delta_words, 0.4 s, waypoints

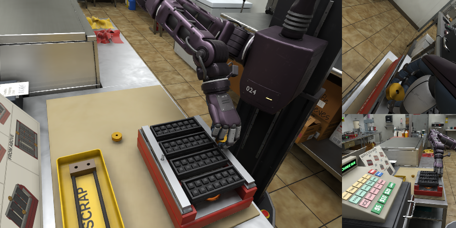R 164 371 415, 0 100 1, 44 1 -90, 19, tips 11 24 103, 21 57 105, 1 54 104, -8 34 53, -17 33 48. Base. Camera 484, 7 60 80, 99 -11 0

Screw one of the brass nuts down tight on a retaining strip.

R right 2 cw 46 close 15t505523492i497486496m503491497r500500497l500500497 B501500501
